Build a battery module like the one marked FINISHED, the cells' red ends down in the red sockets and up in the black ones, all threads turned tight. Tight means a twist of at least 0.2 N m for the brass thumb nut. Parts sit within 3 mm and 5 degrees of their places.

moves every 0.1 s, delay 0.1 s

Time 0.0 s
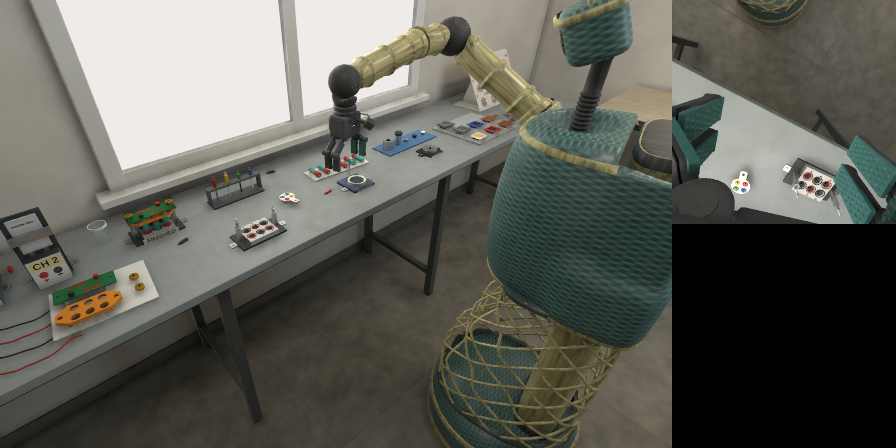C535 R506626511500600499438499422112e594557592

hold
B500500502
B500500509
B500500518
B500500527
R499500498 B500500536
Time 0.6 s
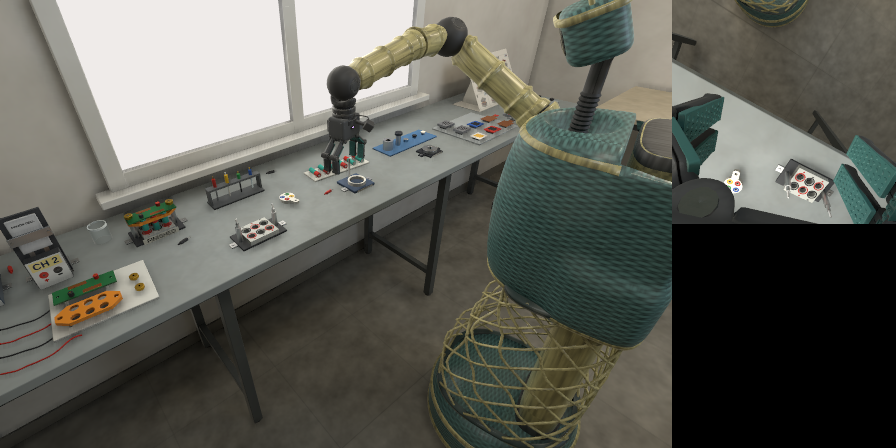C535 R504626505500600499441499419112e591557590

B500500544
B500500550
B500500558
R500500499 B500500564
B500500569
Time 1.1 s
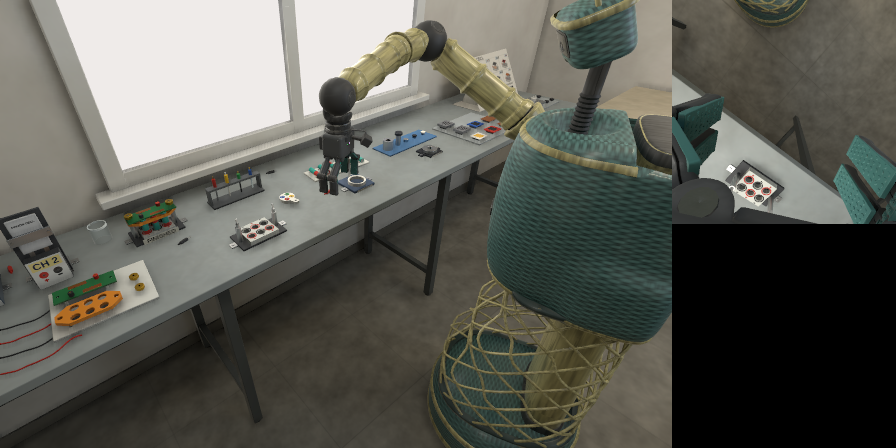C535 R501626475500600499457499410112e572557576

R501500499 B500500573
R501500499 B500500577
B500500579
B500500582
B500500581
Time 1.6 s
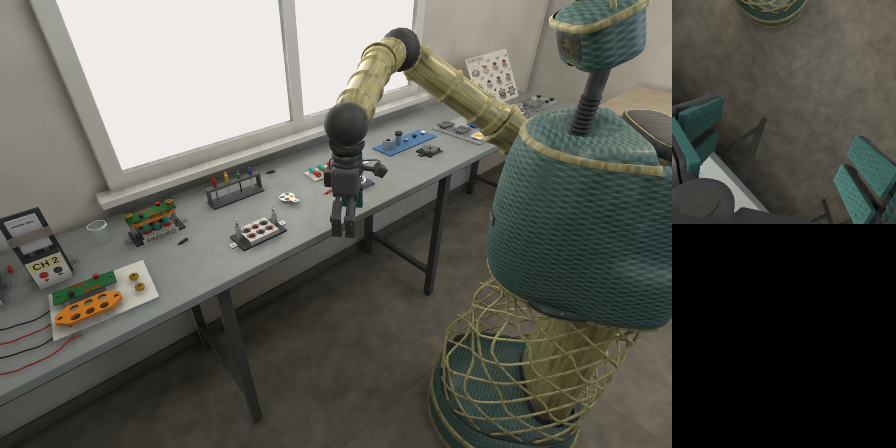C535 R507626429500600499484500401112e546557547

B500500580
B500500579
B500500577
B500500573
B500500569
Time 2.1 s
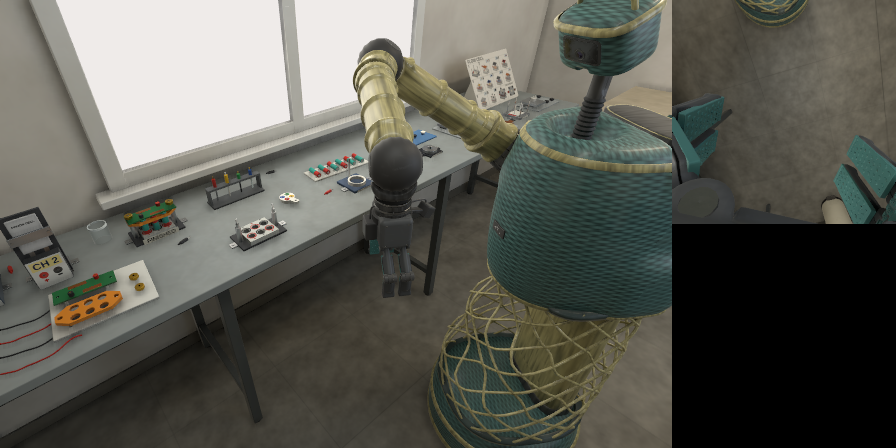C535 R526626385500600500515500401112e529557509

B500500564
B500500558
B500500551
R499500501 B500500543
B500500535
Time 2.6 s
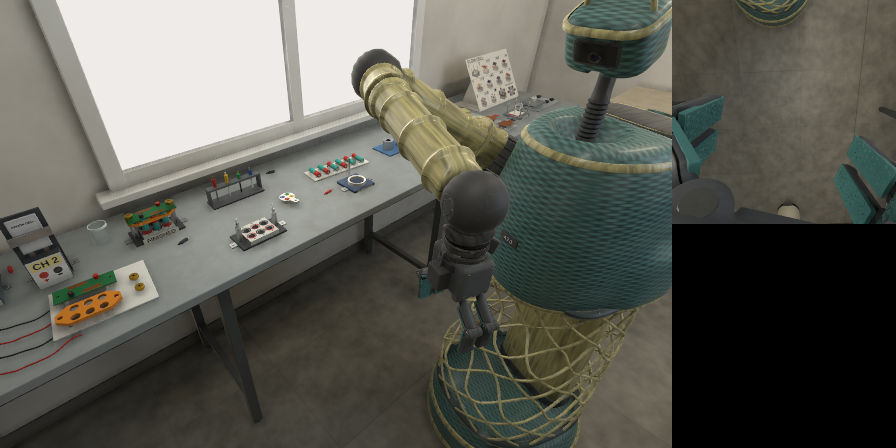C535 R549626358500600500536500407112e523557478

B500500527
R500499501 B500500518
B500500509
R499499501
R499500501
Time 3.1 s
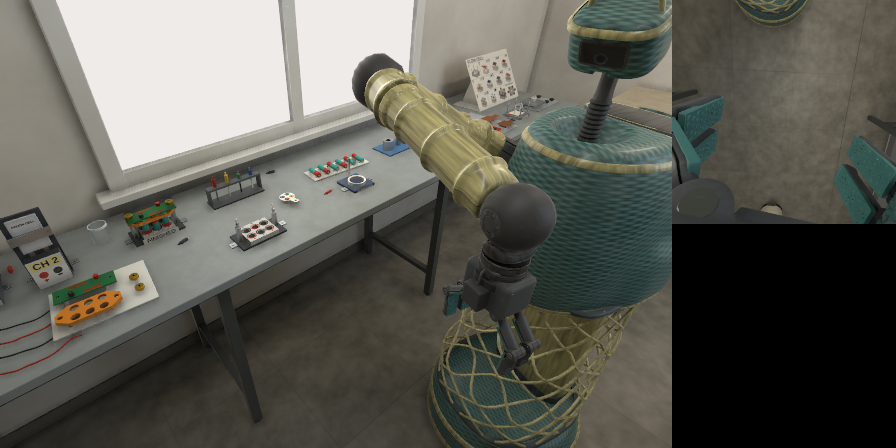C535 R557626350500600500543500410112e523557466

hold
hold
hold
hold
B504500500
B511500500
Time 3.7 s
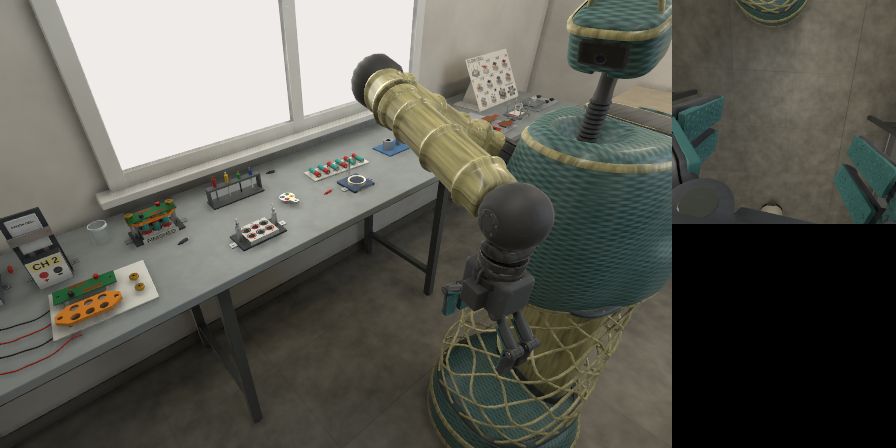C535 R557626351500600500543499410112e523557466

B519500501
B526500501
B533500501
B539500501
B546500501
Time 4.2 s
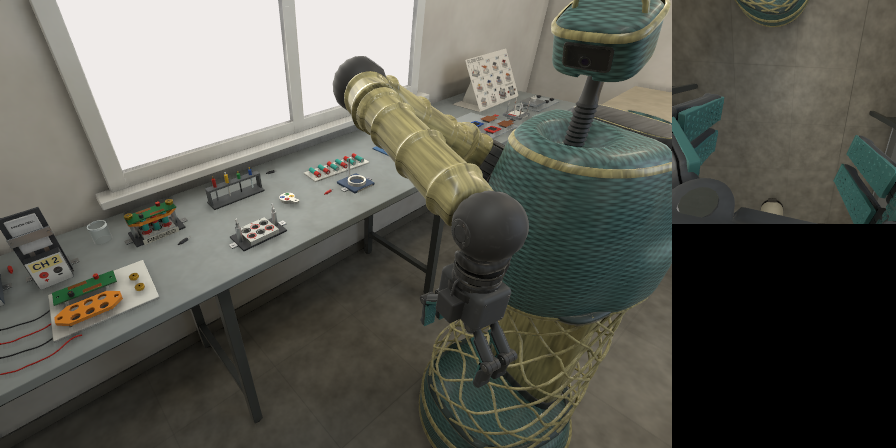C535 R545626345500600500543499410112e513557461

B551500501
B555500501
B560500501
B563500501
B566500502
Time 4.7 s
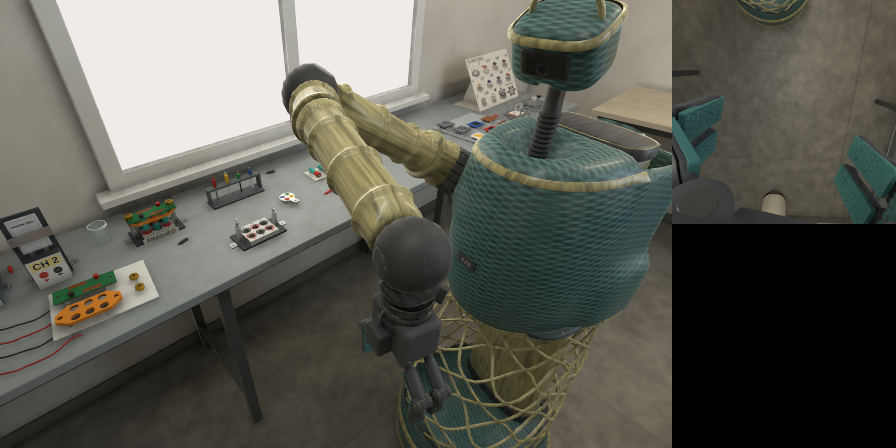C535 R518626331500600500543499410112e487557448

B569500502
B569500501
B569500501
B569500502
B566500502
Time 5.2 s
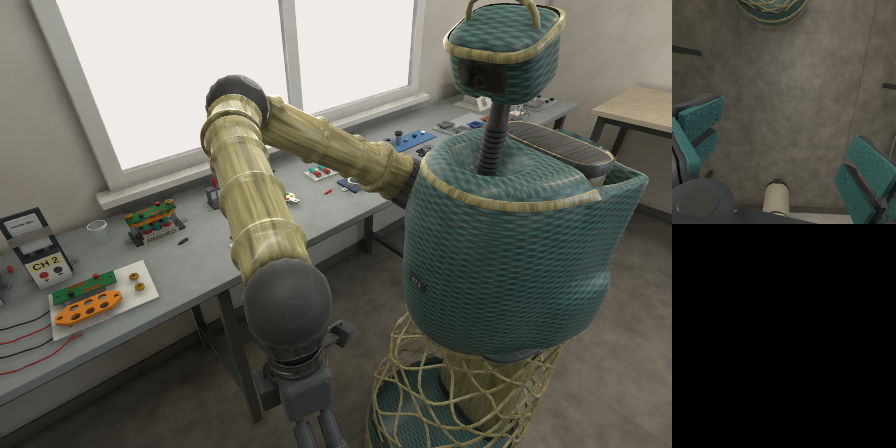C535 R485626314500600500544499410112e454557431

B563500501
B561500501
B557500502
B552500501
B547500501
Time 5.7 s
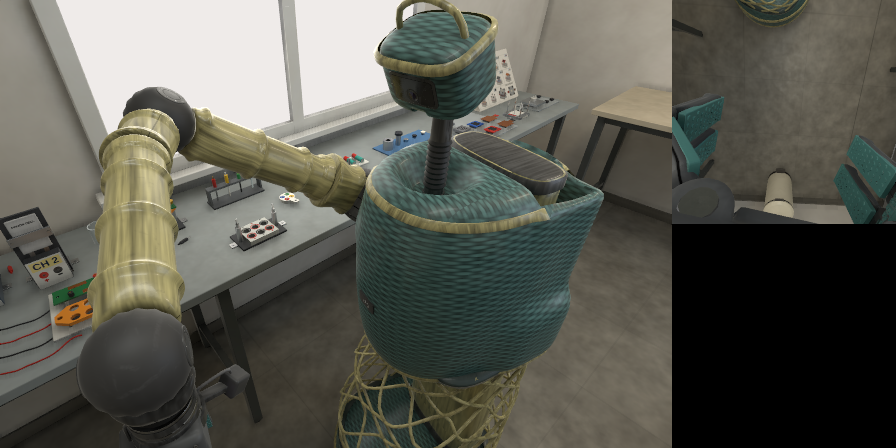C535 R456626299501600500544499410112e423557416

B541500501
B534500501
B527500501
B520500500
B513500500
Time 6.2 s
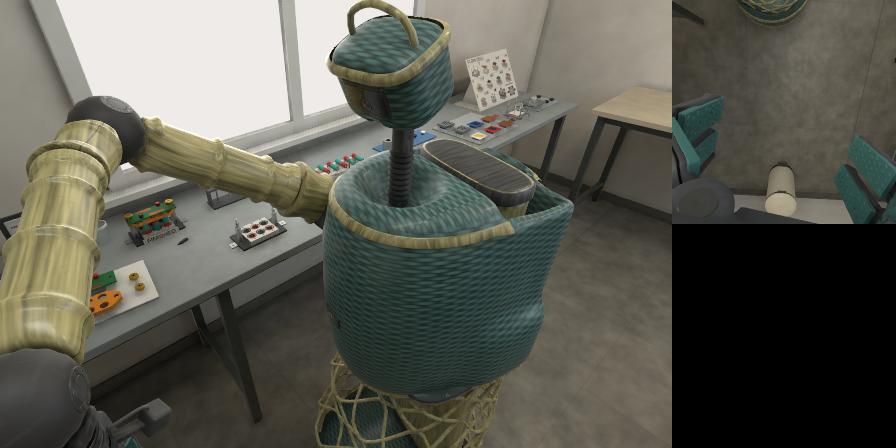C535 R439626290501600500545499410112e404557406

B506500500
B501500497
B500500490
B500500482
B500500474
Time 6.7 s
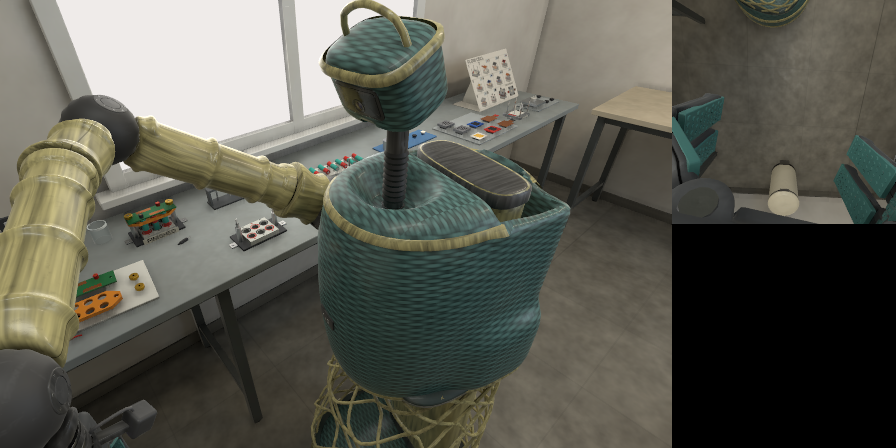C535 R435626291500600500543500410112e401557406

R499500501 B499500467
B499500460
R500499501 B500500454
B500500448
B500500442
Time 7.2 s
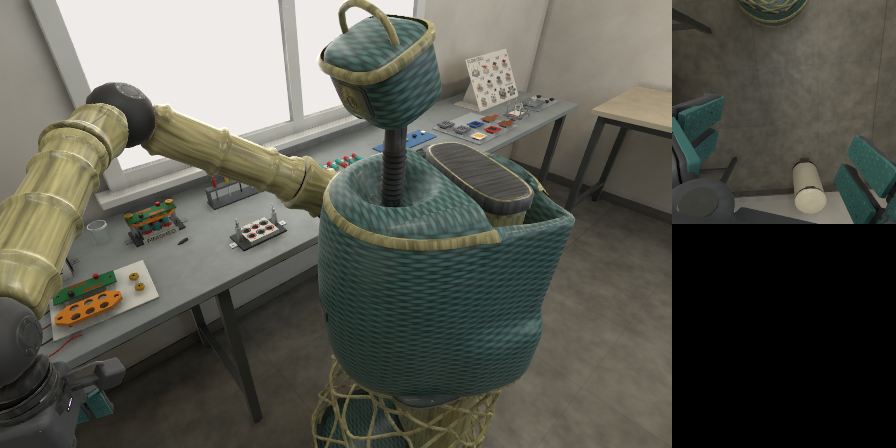C535 R418626308500600500529500404112e401557424

R501500501 B500500437
B500500433
B500500428
B500500424
R500499501 B500500422
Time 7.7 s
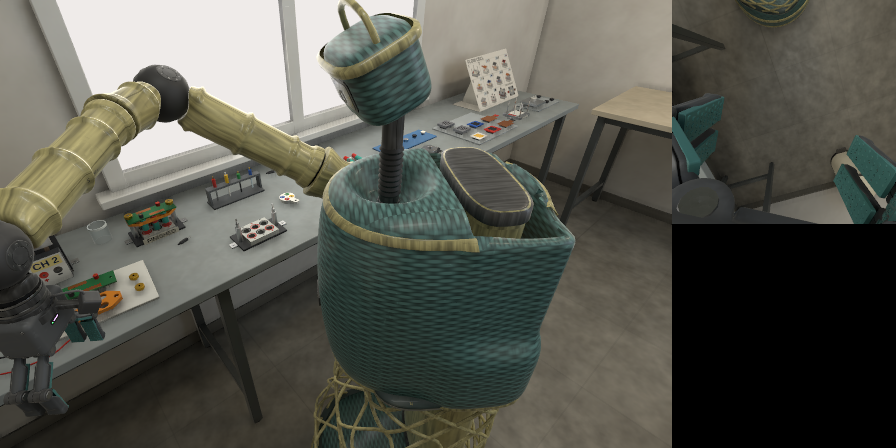C535 R395626342500600500504500400112e408557457

B500500420
B500500418
B500500417
B500500417
B500500418
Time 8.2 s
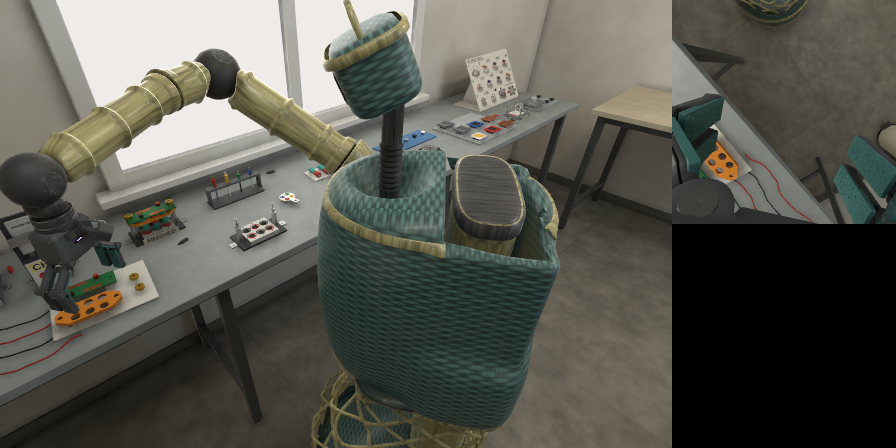C535 R380626389500600499473499404112e428558495

B500500419
B500500421
B500500423
B500500427
B500500431
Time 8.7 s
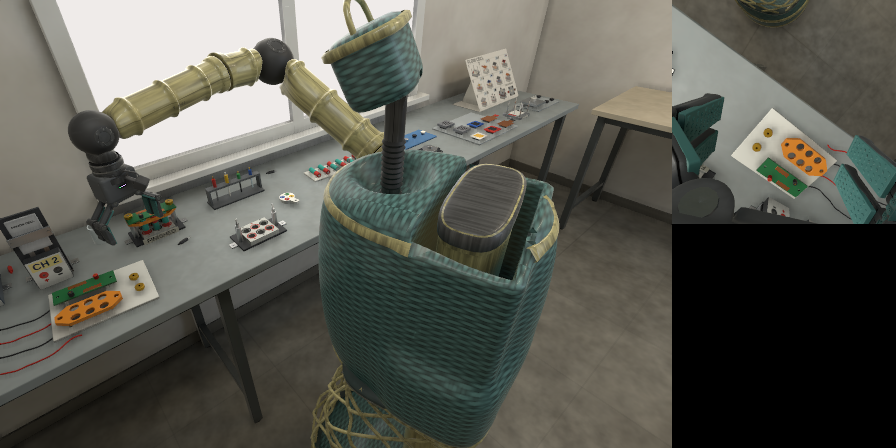C535 R380626437500600499446499416112e458558524

R500500499 B500500436
B500500441
B500500445
B500500452
R500500499 B500500459
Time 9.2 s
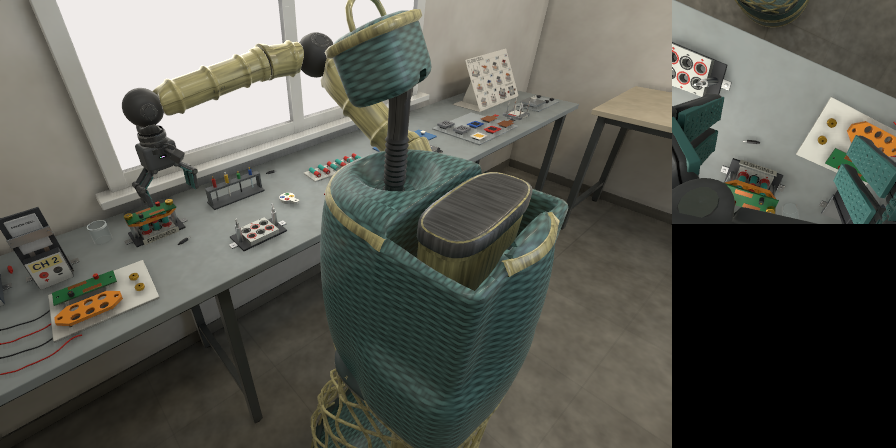C535 R390626472500600499428499431112e487558540

B500500466
B500500473
R499500499 B500500480
B500500488
R499500498 B500500495
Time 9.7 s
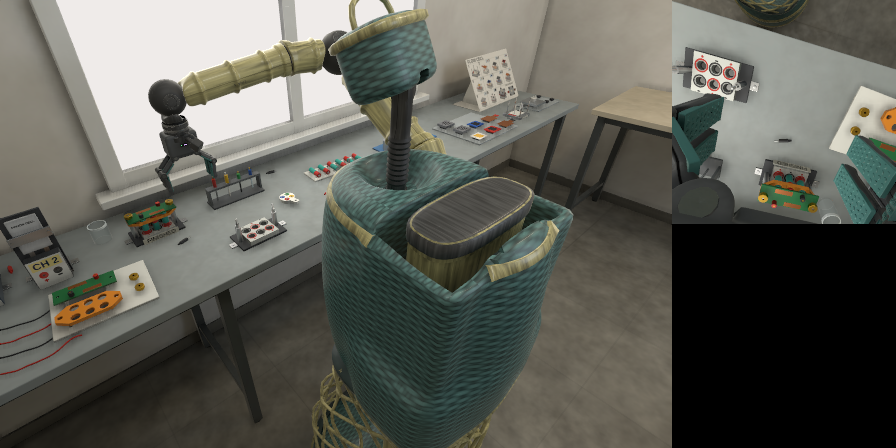C535 R397626487500600499421499439112e502558545

hold
hold
hold
R506501508500505500460
R513501518500510500460
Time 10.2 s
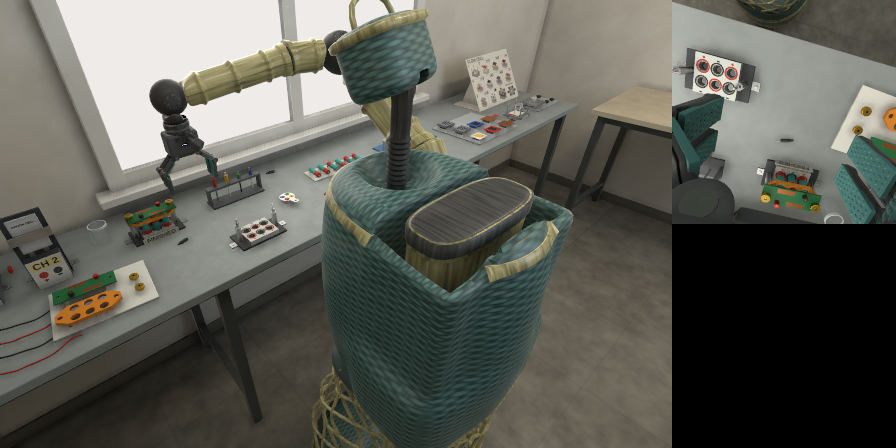C535 R398626488500600499420499440112e503557545

R522501529499516500460
R528502537499520500460
R530503542499523499460
R531504543498525499460e541494519
R531505543498526499460
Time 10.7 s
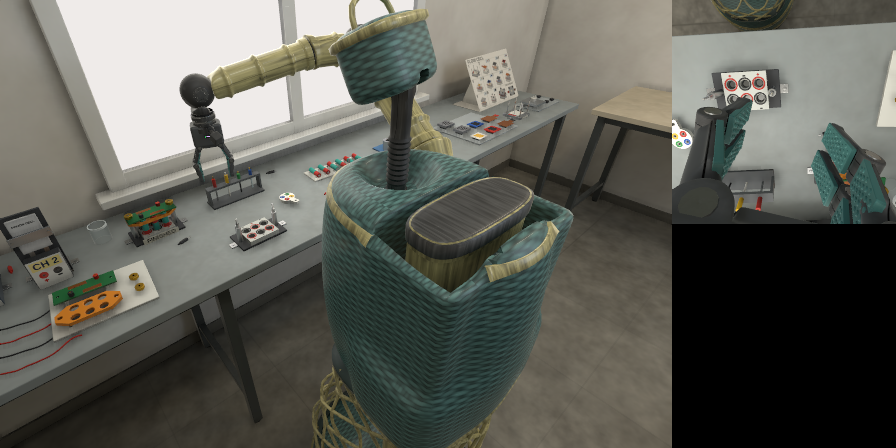C535 R411628506500600498404499472072e519555554

R532505543498526500500
R532505544497526500471
R531506543496527500500
R531507543496528500500
R531507543496528501500
